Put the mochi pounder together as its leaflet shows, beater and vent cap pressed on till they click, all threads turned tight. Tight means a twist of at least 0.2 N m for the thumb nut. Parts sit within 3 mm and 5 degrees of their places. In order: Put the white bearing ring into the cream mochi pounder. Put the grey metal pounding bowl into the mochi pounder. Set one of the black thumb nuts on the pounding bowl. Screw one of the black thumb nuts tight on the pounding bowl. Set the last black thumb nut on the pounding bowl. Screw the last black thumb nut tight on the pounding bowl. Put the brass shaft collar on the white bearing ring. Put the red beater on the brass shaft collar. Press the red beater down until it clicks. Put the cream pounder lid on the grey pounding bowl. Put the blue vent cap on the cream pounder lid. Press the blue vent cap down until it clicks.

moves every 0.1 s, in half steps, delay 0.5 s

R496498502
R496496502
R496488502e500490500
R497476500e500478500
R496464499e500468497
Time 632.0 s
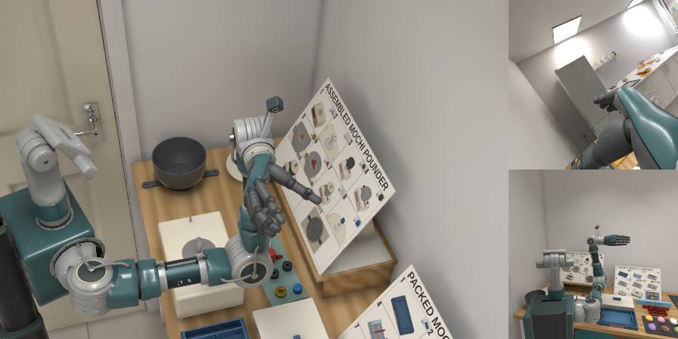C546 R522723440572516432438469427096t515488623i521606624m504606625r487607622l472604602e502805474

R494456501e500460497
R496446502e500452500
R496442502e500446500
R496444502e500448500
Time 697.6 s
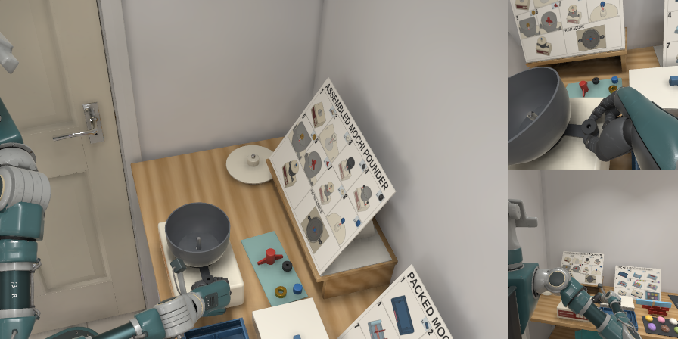C546 R480835481483564575598506517008t512532623i517566626m507544567r491540559l479540553e393799402

R499502504500502500500
R499502504498514499500
R496502505498528499500t509533485i507466483r500502499
R495502506500534500500t509533485i506467484
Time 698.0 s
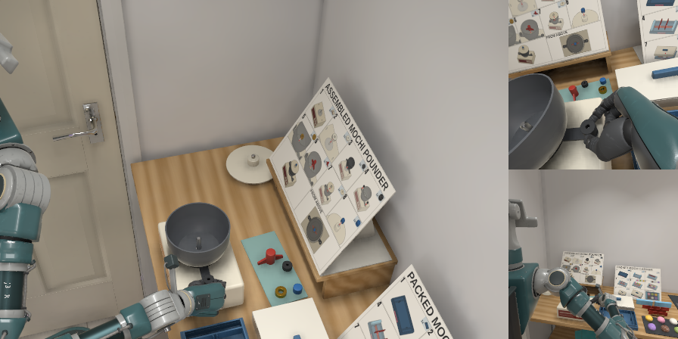C546 R480834480494564577600506503008t512532623i516565625m507544564r490541557l479541551e386799402

R496502507500536500500
R496502507500536500500
R498502509498536499500t511533485i505465483
R500502510498536499500t511534484i505464481
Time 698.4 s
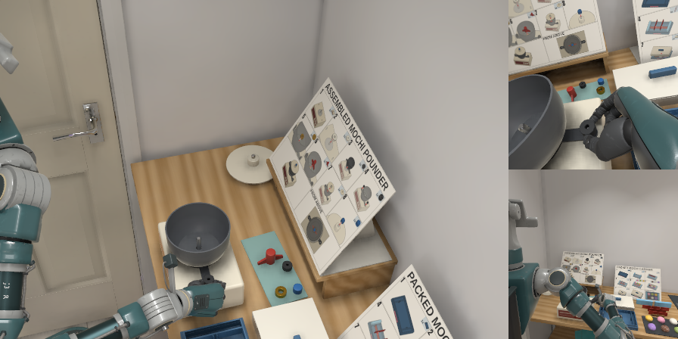C546 R480834480497564577600506499008t513531624i515565625m507545563r490542556l478542551e385800403

R500502510500536500500
R500502510500536500500
R500502510500534500500t513534484i506464482e474542577
R503502515500522500500t513534484i506468484e489524545
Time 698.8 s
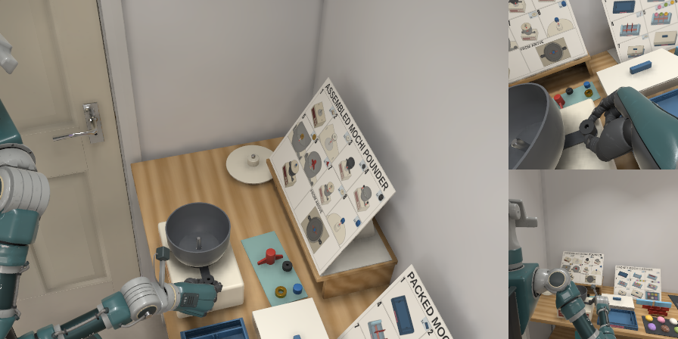C546 R480834480517564575596506473008t512532623i517565626m507545563r490543555l478542550e374811413

hold
hold
hold
Rt508518494i503483494
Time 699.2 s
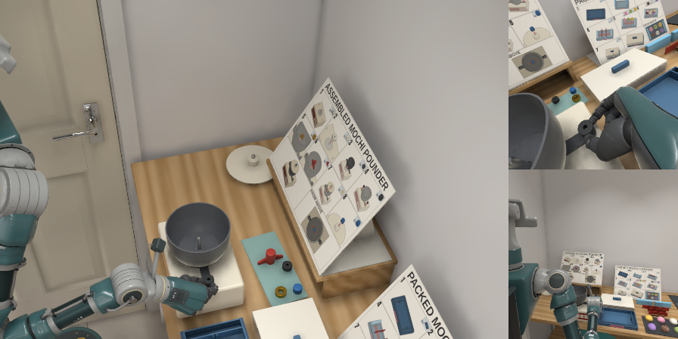C546 R479834479535564569587506450006t512532623i516563624m507545563r490543555l478542550e366823429

Rt500501500i500500501
Rt500499500i500501500
Rt501499500i500501500
Ri500501499
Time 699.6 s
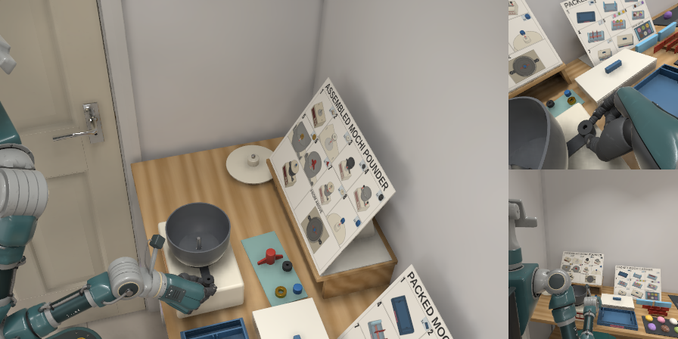C546 R479834479539564566583506445006t511533623i516563624m507545563r490543555l478542550e364825434

Rt502499500i500501500
Rt504492500i500507500m500499504r500498504l501498502
Rt506490501i500509500m500498507r500499503l501498505
Ri500507500m500498507r500498506l500499504
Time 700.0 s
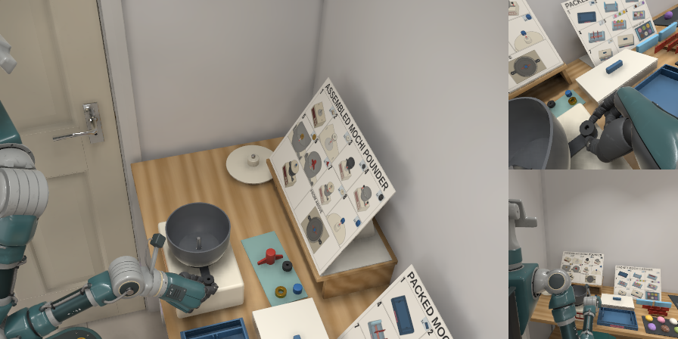C546 R479834480539564566583506445011t509529623i515566625m507545563r490543555l478542550e364825435

R499500502t502498500i500501500m499500506l500499503
Rt500501500m499501504l500499504
Rm500501503r500500502l501499504
Rr500500502l500501503
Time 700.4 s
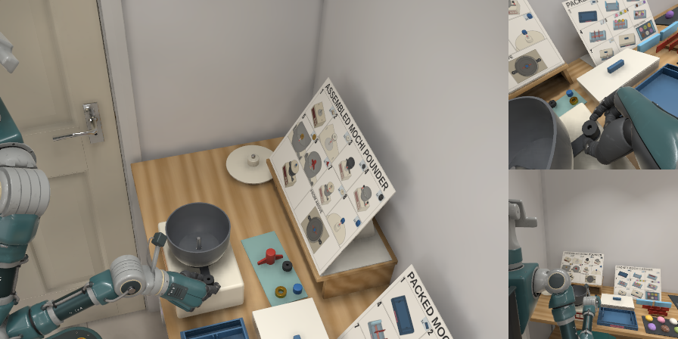C546 R480834481539564566583506445018t512524623i515571625m507544565r490542558l479540552e364826435

Rm500500501r500500502l500500502
Rr500500502
Rr500500502
hold
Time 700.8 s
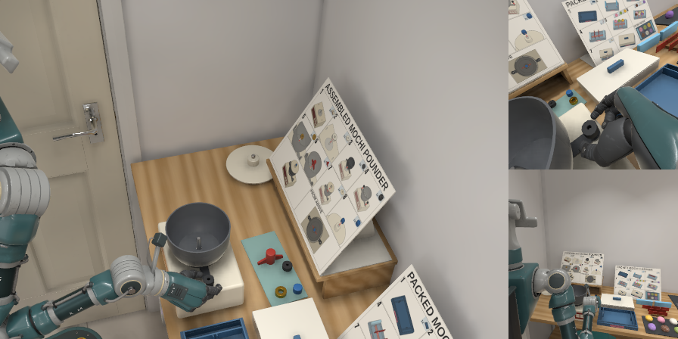C546 R480835481539564566583506445024t515520624i515574625m506543573r490541562l478539557e364826435

R500500503
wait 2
R499500502
hold
R497498500497498500500t500501500i500499500
R495488496493490502500t500505500i500495500l501500499
R494478492486482504500t500501500i500499500l501500500
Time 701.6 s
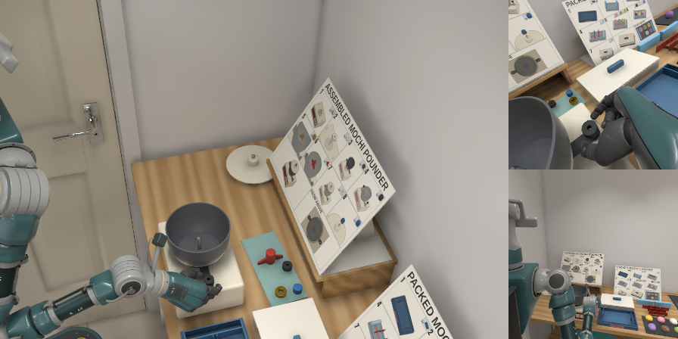C546 R480835481539564566583506445023t515520624i515574625m506544574r490541566l478539560e364826435

R498470490482474506500t500506499i500494499l500500499
R505468494479470506500t500498500i500501500l500501500
R517470498479466504500
R526476503479466501500l500500501
R533480507480466499500
R542484509481466498500
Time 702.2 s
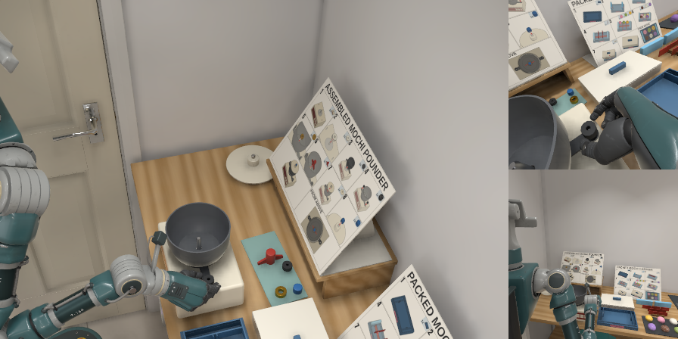C546 R479833480534568565586505450019t515523624i515571625m506544574r490541566l479539559e367823430

R547486512481466495500e587444460
R550490515482466493500
R549496516481466492500
R547500515482468490500
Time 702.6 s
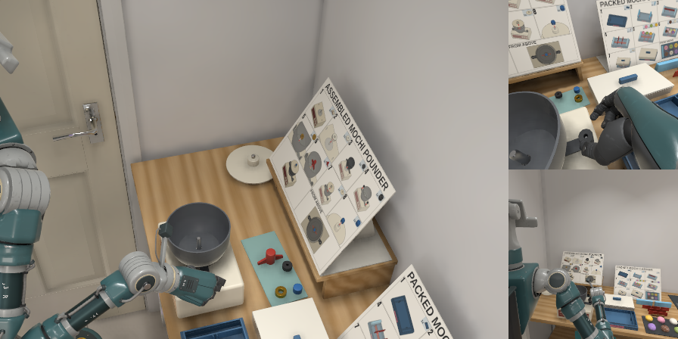C546 R482827479518578560596501471021t515522624i516572625m506544574r490541566l479539559e381814414

R544502518482468488500
R542504519483468486500
R539506519483468483500
R536510519484468482500
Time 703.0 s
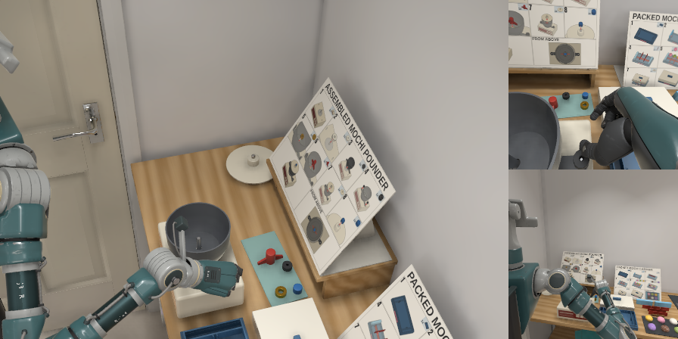C546 R491825481506585552600496495021t515521624i516572625m506544574r490541566l478539560e399803406

R532512518486470483500
R530514517487470481500e544460503
R527516517487468481500e540466505
R524518517488468480500e535478511
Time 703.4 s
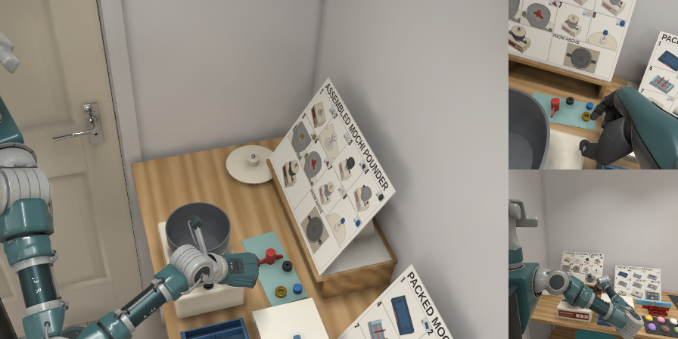C546 R499826484502591542598490516021t515521624i516572625m506544574r490541566l478539560e414793404

R522518518488468480500
R522518518488468480500
R522518518488468480500
R520520519490468481500
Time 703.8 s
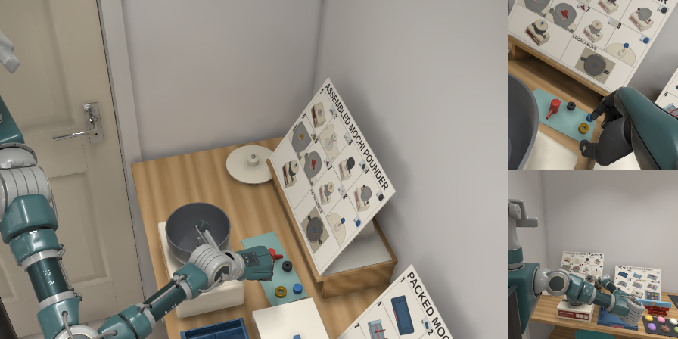C546 R508829487506595531589481542021t515521624i516572625m506544574r490541566l478539560e424786405

R519520518490466481500
R518520520488466483500
R518518520488466483500
R518518522488466483500
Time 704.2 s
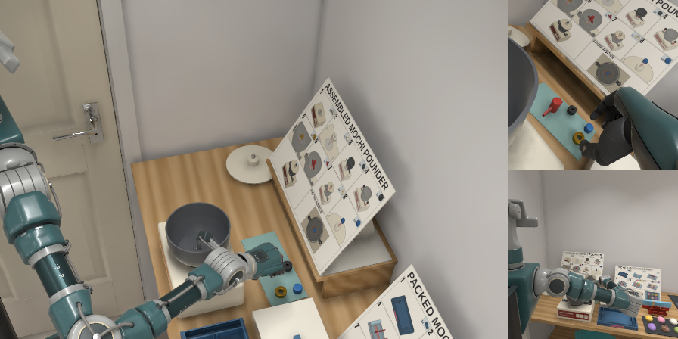C546 R514833491513596524573474563021t515521624i516572625m506544574r490541566l478539560e431783407

R519518524486468483500
R517518527484468482500
R516516528484468482500
R513516531482470480500
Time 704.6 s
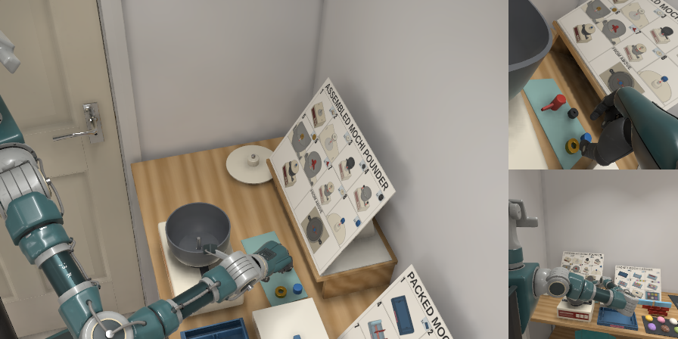C546 R519837494521596520553472580021t515521624i516572625m506544574r490541566l478539560e435788413

R511516534482472480500
R510516539481472479500
R507512539481476482500
R503510534483482483500
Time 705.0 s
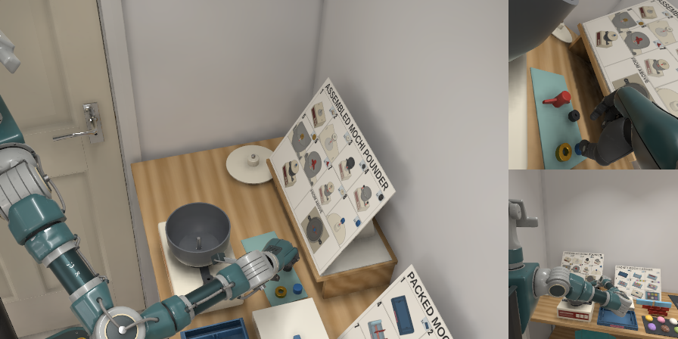C546 R524841498528595516530476592021t515521624i516572625m506544574r490541566l478539560e439794421

R499504523490490490500
R498500509497496495500
hold
hold
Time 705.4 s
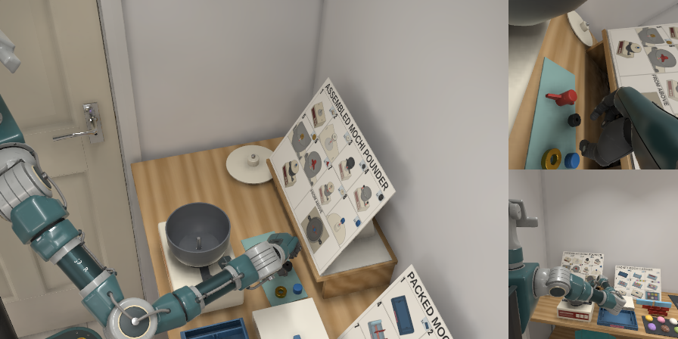C546 R527845504537592511510484598021t515521624i516572625m506544574r490541566l478539560e444798429

hold
hold
R494498501
R494496501
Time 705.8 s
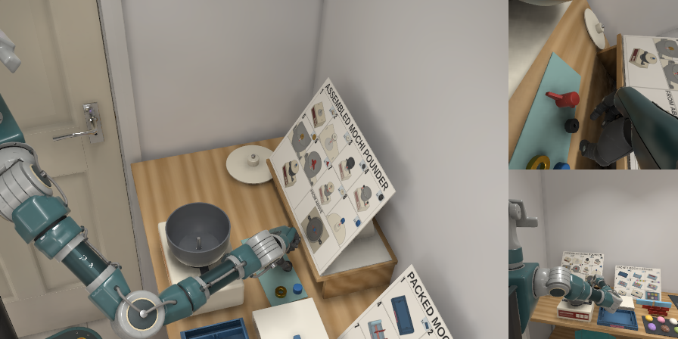C546 R529847510545589507497494600021t515521624i516572625m506544574r490541566l478539560e446799433

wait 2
R497498500
hold
R496512505
R498536512
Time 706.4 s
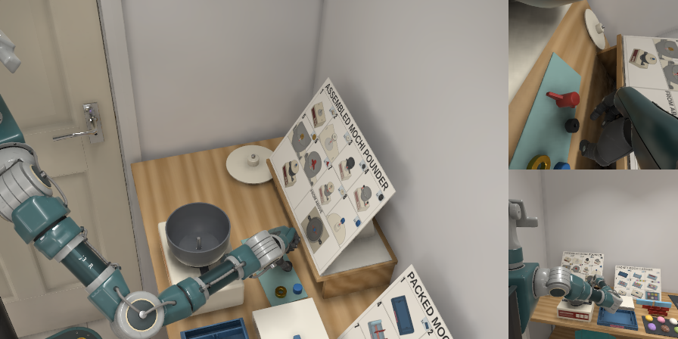C546 R529846510545589507497494600021t515521624i516572625m506544574r490541566l478539560e445799433

R499552514
R500550510
R496534505
hold
R497502500
hold
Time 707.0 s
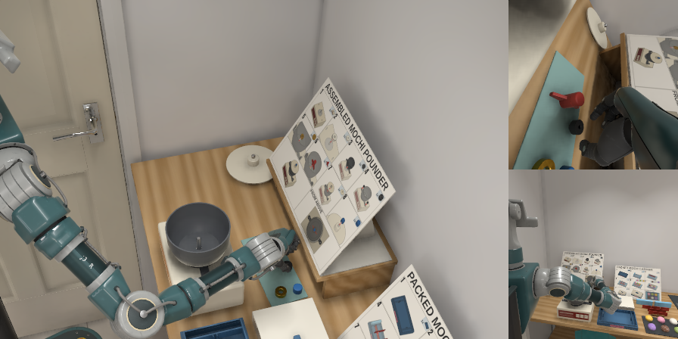C546 R529851511545589507498494600021t515521624i516572625m506544574r490541566l478539560e445801434

hold
Rt500505500i499496500
Ri500491500
Ri500496500
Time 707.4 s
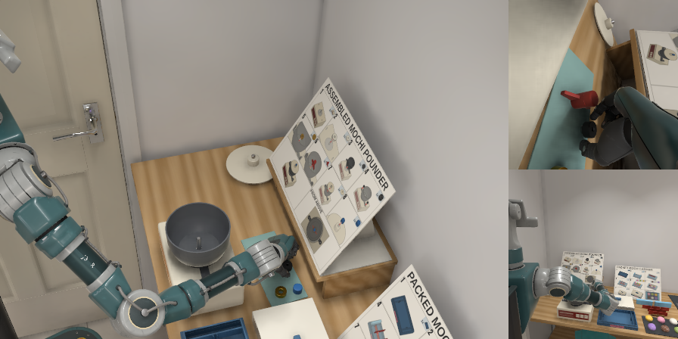C546 R529857512545589507498494600021t515521624i516572625m506544574r490541566l478539560e445804438

Rt500504500i500495500
hold
Rt500501500i500499500
Rt500506499i501493498m500500499r500500499l501500499
Rt501514496i502485495m500500497r500500497l501500497
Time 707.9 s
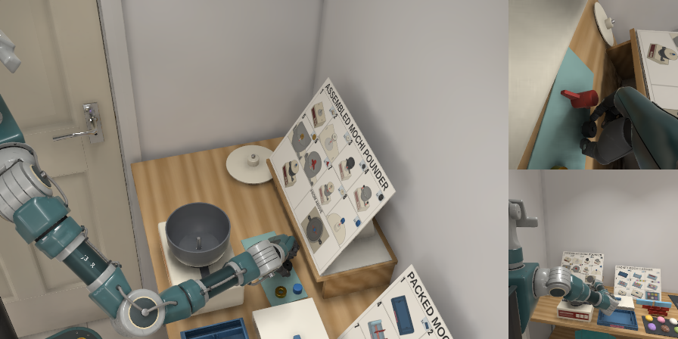C546 R529857512545589507498494600016t515525624i515568625m506544574r490541566l478539560e445804438

Rt502520494i503480493
Rm500500497r500500497l501500497
Rt501520494i503480493m500500497r500500497l501501497
Rm500500497
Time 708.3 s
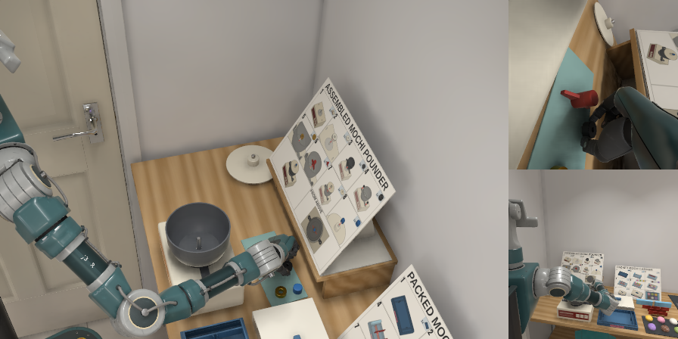C546 R529857512545589507498494600013t515527624i515566626m506544574r490541566l478539560e445804438

Rm500500497r500500497l500500498
Rm500500497l500500498
Rt502521493m500500497r500501497l500500498
R494482498500498500500
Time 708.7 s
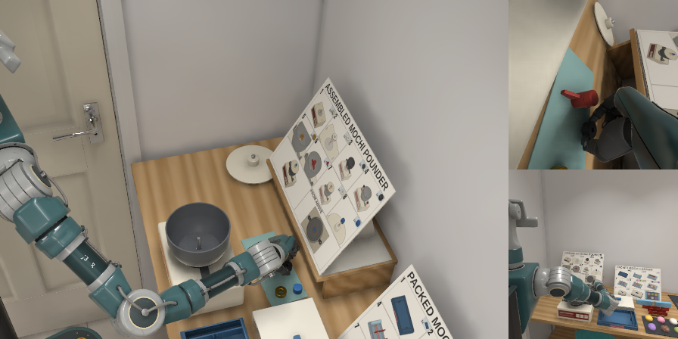C546 R529857512545589507498494600010t515528624i515564625m506544570r490540562l479539556e445804438

R488456493500494500500m500500497r500501498l500501498
R480426484500486500500
R469408477500478500500
R462398474500474500500t502520494m500501499r499501499l500501499
R455396476502472501500
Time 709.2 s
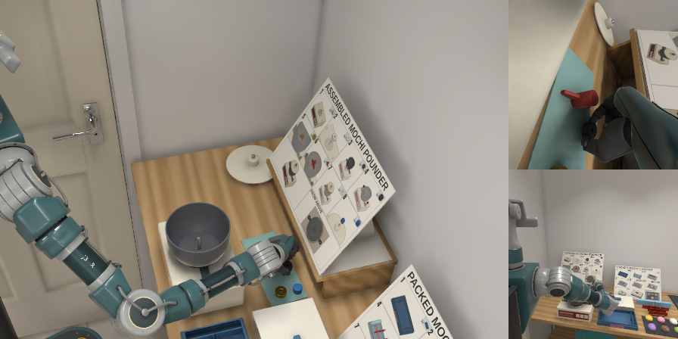C546 R529857512545589507498494600010t515528624i515564625m506544566r490541558l479540553e445804438

R451394481502472501500
R448396488502476501500
R443398503500482500500e501450467
R439402517499488502500e505452475
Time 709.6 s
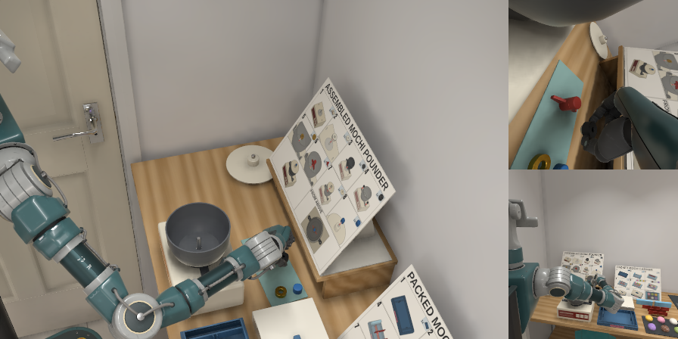C546 R525842509545589512486494599010t515529624i515564625m506544563r490541557l479541551e445798431

R438406535499496502500
R437414549500506500500
R437426562500514500500
R435438573500522500500
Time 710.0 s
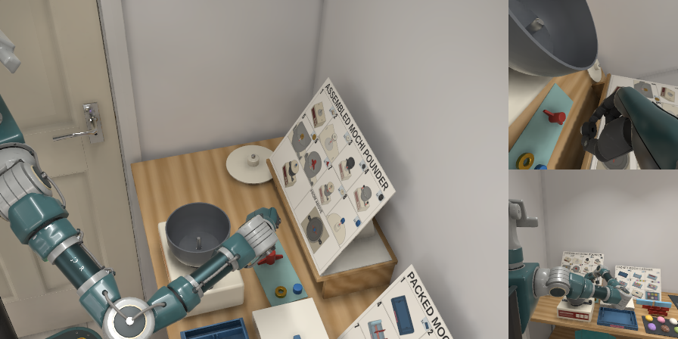C546 R515821505542589520469494595011t515528624i515564625m506545562r490542556l478542551e444788422

R433452585500528500500
R432466589500534500500
R431484588500536500500
R431502581501538498500
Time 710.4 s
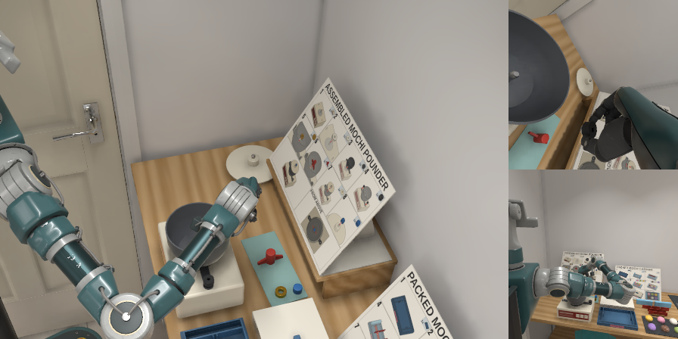C546 R502803513542589519469494595011t515528624i515564625m506545562r490542556l478542551e445780418

R433522569501540498500
R434540555501540498500
R438558537501540498500
R442574514500540500500
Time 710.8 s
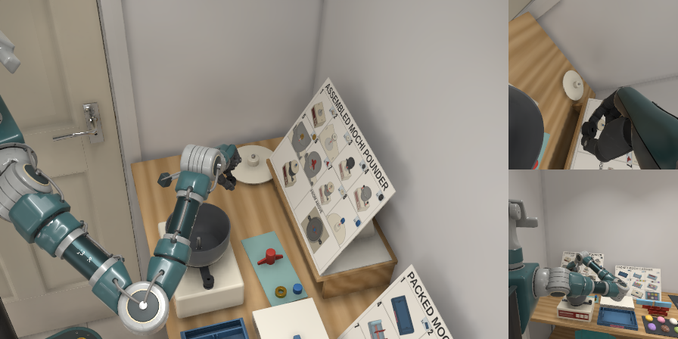C546 R489794530544589510489494599011t515528624i515564625m506545562r490542556l478542551e452782427

R449586489498538499500
R458590463498532499500
R470586452500524497500
R480574455500518497500
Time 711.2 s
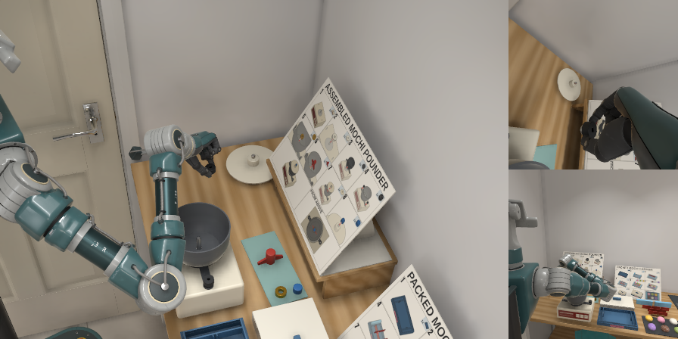C546 R476800543546589498516493598011t515528624i515564625m506545562r490542556l478542551e457792445

R487552471498510499500
R495524488
hold
hold
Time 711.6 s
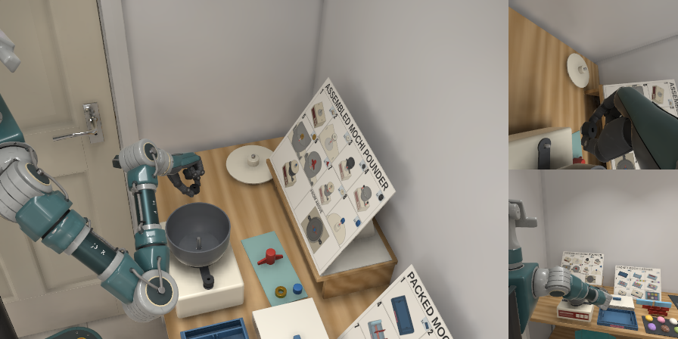C546 R467818539543589487540494591011t515528624i515564625m506545562r490542556l478542551e450803448

hold
Re508488496
Re526464493
Re539446490
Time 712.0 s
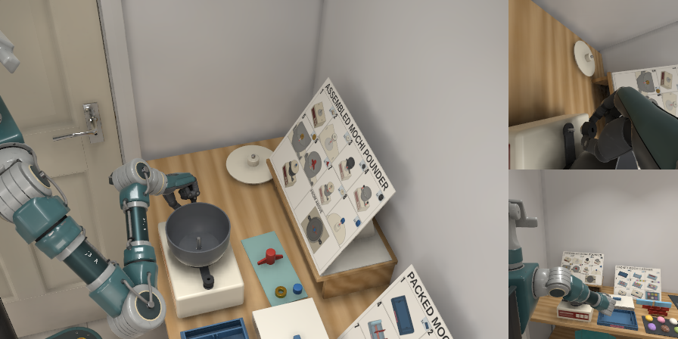C546 R465827533543589484546494589011t515528624i515564625m506545562r490542556l478542551e444806440

Re542438493
Re538440495
R497498500e534442497
R499498502500502500500e534442499
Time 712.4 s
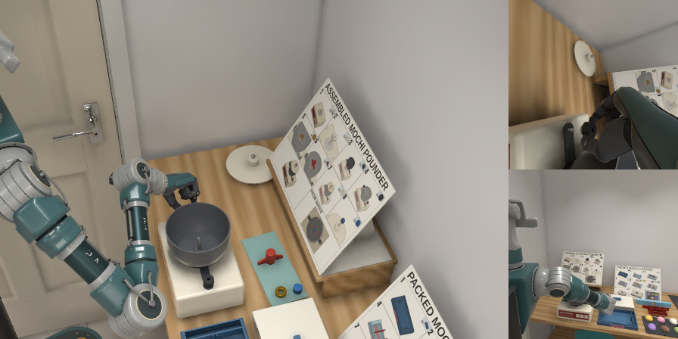C546 R465827533543589484546494589011t515528624i515564625m506545562r490542556l478542551e445806440

R499498502e532442503
Re527446504
R497498500e525446505
Re523446503
